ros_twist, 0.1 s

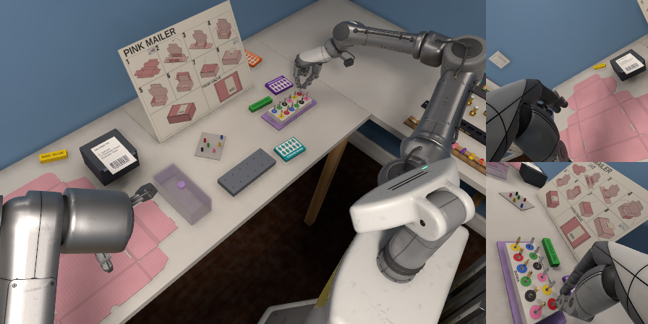R 523 -609 68, 4 7 -100, 87 48 7, 0, tips 17 41 134, 18 59 135, 7 48 71, -11 45 63. L 509 281 335, 0 0 -100, -100 0 0, 104, tips 9 10 133, 25 -112 135, 6 -113 135, -11 -113 131. Camera 143 417 977, 30 -54 -78, -82 -56 7

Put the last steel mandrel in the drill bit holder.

right_twist: {linear: {x: -0.003, y: -0.001, z: -0.032}, angular: {x: 0.00, y: 0.00, z: 0.00}}
right_gripper: {position: 0.000}
right_thumb: {thumb_x: 0.010, thumb_y: -0.030, thumb_z: 0.020}
right_index: {index_x: 0.000, index_y: 0.020, index_z: 0.010}
right_middle: {middle_x: 0.000, middle_y: 0.000, middle_z: 0.000}
right_ring: {ring_x: 0.000, ring_y: 0.000, ring_z: 0.000}
left_twist: {linear: {x: 0.000, y: 0.000, z: 0.000}, angular: {x: 0.00, y: 0.00, z: 0.00}}
left_gripper: {position: 0.104}
left_thumb: {thumb_x: 0.000, thumb_y: 0.000, thumb_z: 0.000}
left_index: {index_x: 0.000, index_y: 0.000, index_z: 0.000}
left_middle: {middle_x: 0.000, middle_y: 0.000, middle_z: 0.000}
left_ring: {ring_x: 0.000, ring_y: 0.000, ring_z: 0.000}
